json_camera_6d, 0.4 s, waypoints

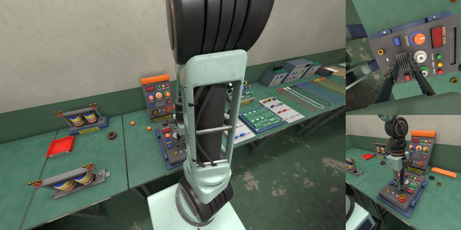R 44 149 677, 0 70 71, -35 -67 66, 31. Base. Camera 681, 0 -69 -72
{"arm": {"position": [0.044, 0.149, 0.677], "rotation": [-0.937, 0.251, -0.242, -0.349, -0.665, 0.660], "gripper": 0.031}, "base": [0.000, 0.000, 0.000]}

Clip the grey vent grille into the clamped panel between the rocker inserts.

{"arm": {"position": [0.044, 0.160, 0.687], "rotation": [-0.937, 0.250, -0.242, -0.348, -0.666, 0.660], "gripper": 0.016}, "base": [0.000, 0.000, 0.000]}
